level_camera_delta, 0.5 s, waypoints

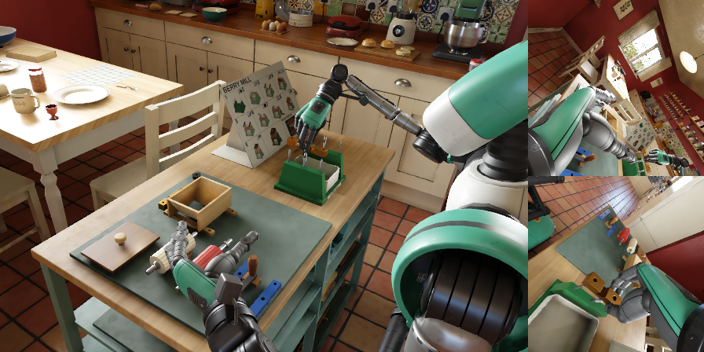R 157 556 1095, -20 97 13, -52 1 -85, 17, tips 17 29 124, 24 61 125, 7 60 125, -10 43 56, -22 42 51. L -53 417 499, 23 -8 97, 96 -12 -24, 96, tips 15 12 123, 21 -106 124, 4 -106 125, -13 -107 122, -28 -104 102. Base. Camera 738, 3 52 85, 100 -5 0

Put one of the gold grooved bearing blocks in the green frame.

R500503501499494497486t500521493i498490496m499489495r500499500l501500500 L500500500 B500500500
